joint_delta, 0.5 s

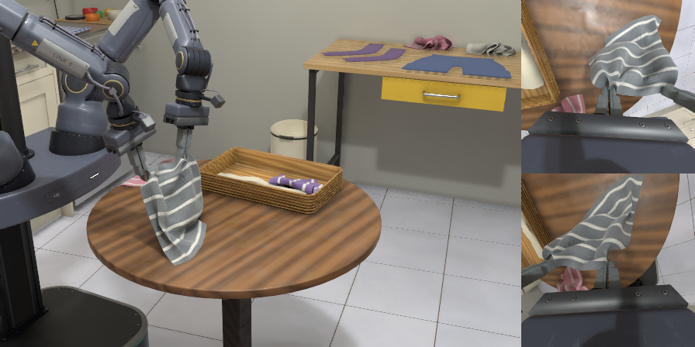R joints -15 28 10 110 -17 43 47, 412 -40 165, 5 24 -97, -20 -95 -24, 2. L joints 11 33 32 103 -27 56 23, 438 93 163, -5 -24 -97, -20 -95 24, 2. Torso joints 440. Camera 1275 -1134 731, -42 82 -39, 89 45 0

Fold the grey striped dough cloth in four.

R518465527449526595429498 L480456509471538555535498
